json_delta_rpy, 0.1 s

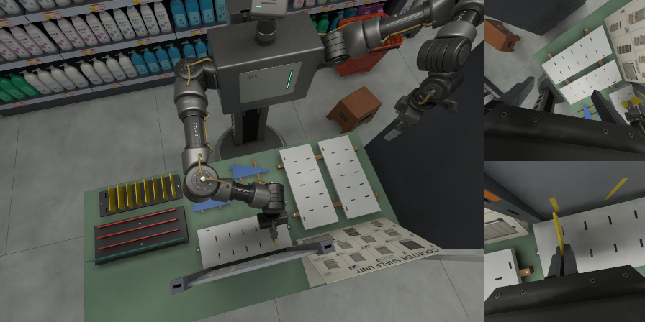R 603 -84 74, 37 0 -93, 0 -100 0, 3. L 381 380 378, 0 0 -100, 71 -70 0, 110. Base. Camera 667 -220 1109, -35 8 -93, 23 97 -1

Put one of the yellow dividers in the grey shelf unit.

{"right": {"position": {"x": 0.0, "y": 0.4, "z": -9.0}, "grip": 0.00}}
